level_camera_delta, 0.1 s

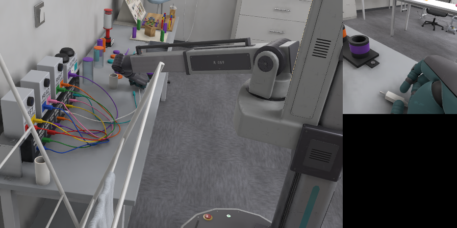R -83 866 1859, -11 87 49, 97 -1 23, 2, tips 18 33 103, 18 63 104, 6 36 85, -9 31 77, -18 32 70. Base. Camera 874, 5 48 88, 99 -10 0

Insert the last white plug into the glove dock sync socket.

R500509503500501500504t500497501i500503501m500500502r501500501l500500501 B500500500
